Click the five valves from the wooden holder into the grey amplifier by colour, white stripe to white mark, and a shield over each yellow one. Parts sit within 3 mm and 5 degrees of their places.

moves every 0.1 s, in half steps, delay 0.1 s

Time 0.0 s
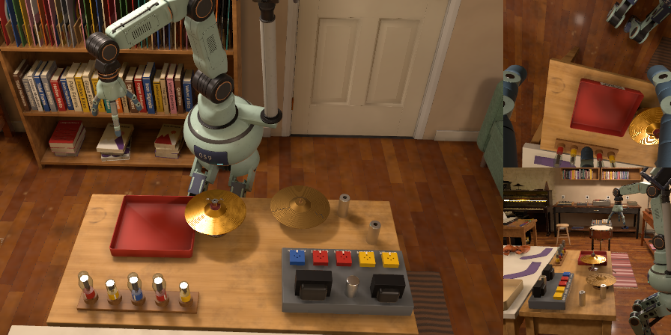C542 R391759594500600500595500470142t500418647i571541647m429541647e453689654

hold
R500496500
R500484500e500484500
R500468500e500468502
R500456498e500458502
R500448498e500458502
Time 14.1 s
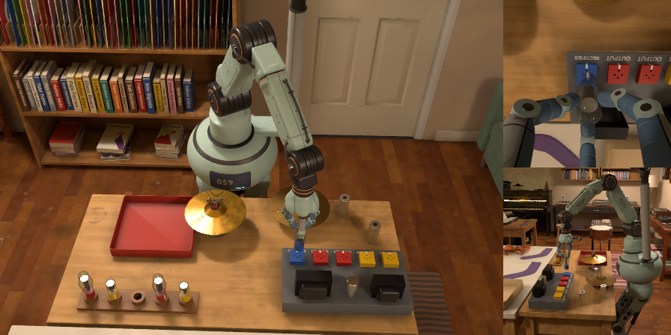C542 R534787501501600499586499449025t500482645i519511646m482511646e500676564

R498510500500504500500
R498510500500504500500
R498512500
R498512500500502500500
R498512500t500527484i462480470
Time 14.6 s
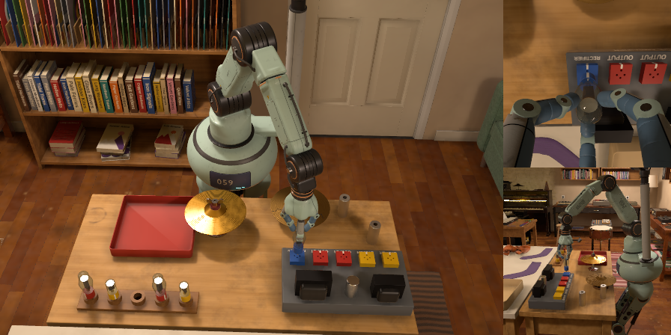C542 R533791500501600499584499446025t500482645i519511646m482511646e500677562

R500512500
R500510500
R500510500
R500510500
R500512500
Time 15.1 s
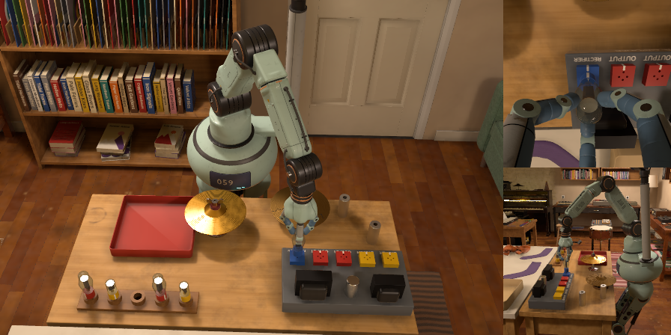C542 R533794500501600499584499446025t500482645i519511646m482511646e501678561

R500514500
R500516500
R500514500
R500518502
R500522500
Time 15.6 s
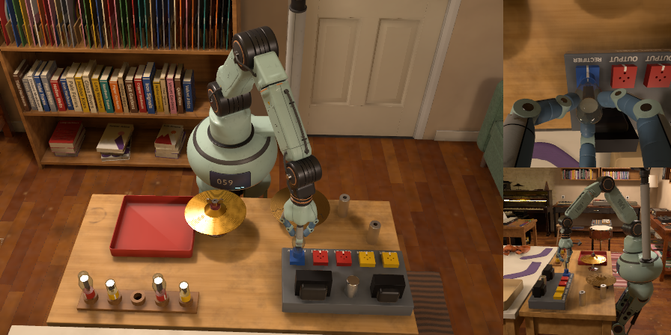C542 R533795500501600499584498446025t500482645i519511646m482511646e501679560

R500524500t500528483i463478472m535479473
R500522500
R500526500
R500502498500500500500
hold
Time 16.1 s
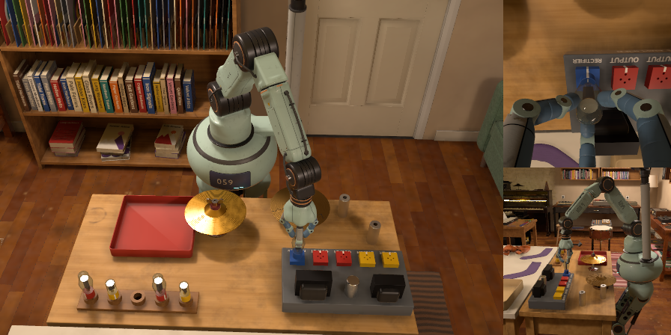C542 R533797500501600499584498446025t500482645i519511646m482511645e502679560

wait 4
R500502500t500527484i465479473m534480474
Rt500514493i481489490m518489490
Rt500499500i500500501m500500501
R500500500t500498500i502501500m498501500
R498498500t500496500i503502500m497502500
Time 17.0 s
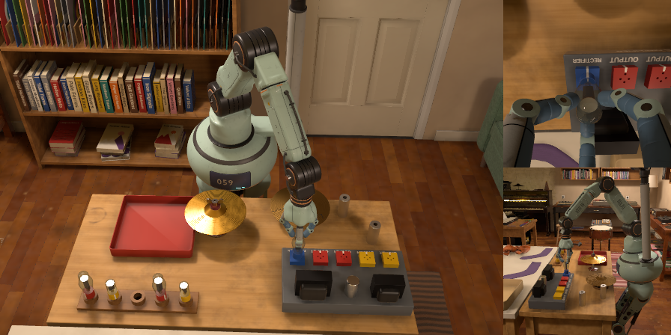C542 R533796500502600499584498446028t500480646i521512647m481512646e501679560

R498496500t500488500i509505499m490506499
R500488500t500485500i512507499m488507500
R500466500500502500500t500489501i508505500m491505501
R496442499500504500500m496502501
R474420495500514500500i500500501
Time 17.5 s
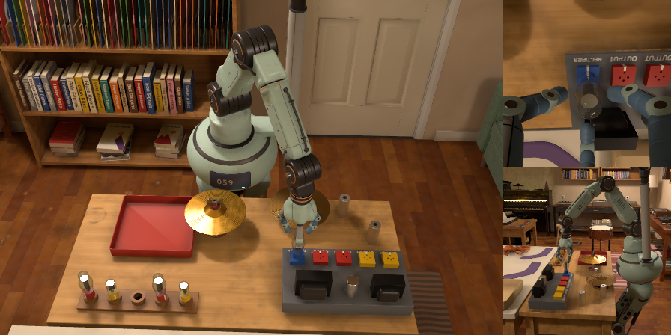C542 R533791500501600499583498445056t500465646i531518646m469518647e500676563

R447414490502526500500
R421438485502544500500
R406470482500558502500
R402494482500564502500
R408506483502564502500
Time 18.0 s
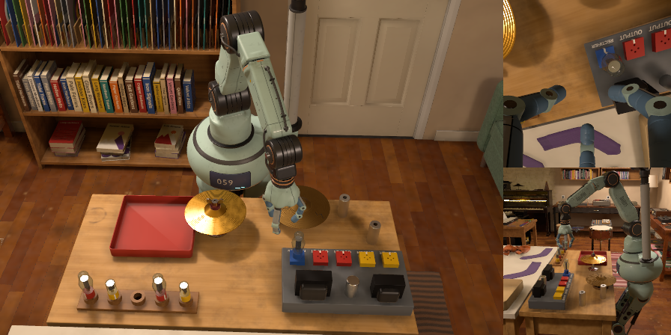C542 R517776497501600499562498421057t500464647i531518647m469518647e492671569

R408512483502566502500
R410512483500566502500
R412512484500564500500
R410512483500566500500
R412512484500564502500
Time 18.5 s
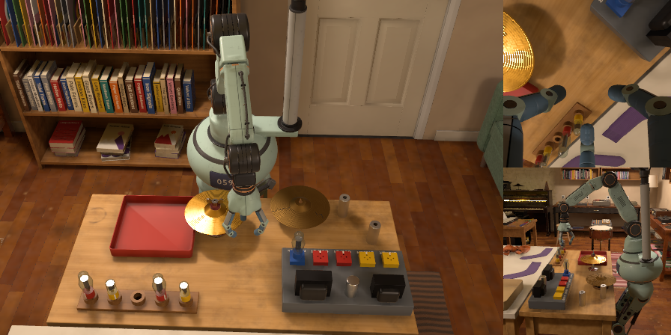C542 R490779492501600499499499400056t500464647i531518647m469518647e482672566

R410512483500566502500
R412512484500564502500
R408510483500566502500
R410510483500564500500
R410512483500564500500
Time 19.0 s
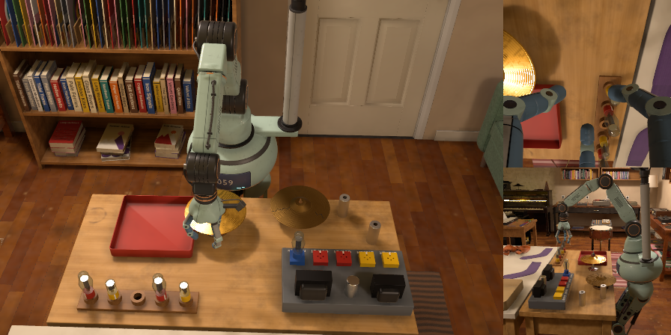C542 R465782487500600500441500419056t500464647i531518647m469518647e474676561

R410512483502564502500
R410512483502566502500
R412512484500566502500
R410512483500566502500
R412512484500564500500
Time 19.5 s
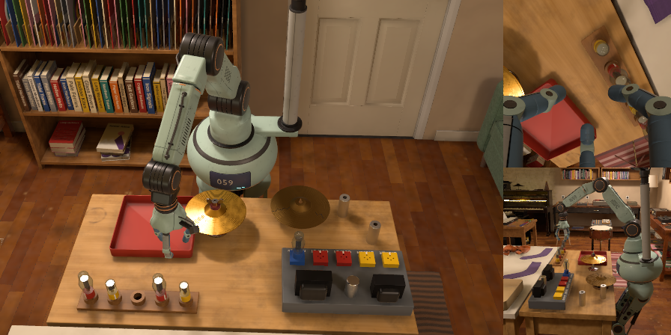C542 R443785483500600501407500463056t500464647i531518647m469518647e465681556

R412512484498564500500
R409512485500564502500
R410512483500564502500
R410512483500564502500
R410512483500564502500
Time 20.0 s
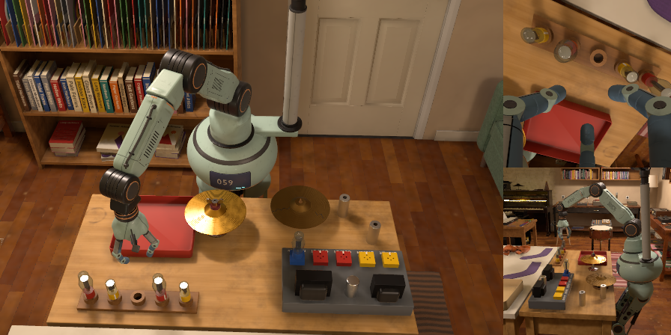C542 R415788478501600500405501530056t500464647i531518647m469518647e450693548

R406514482500564502500
R398516481498562502500
R398520481498550500500
R404524482500534500500
R431530487500518502500
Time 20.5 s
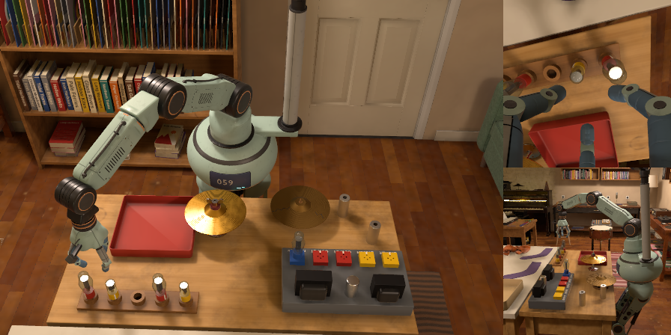C542 R389792473501600500433501574056t500464647i531518647m469518647e434713542

R461530493
R486516497
hold
hold
R500516498500510500500t500506500i494496500m505497500
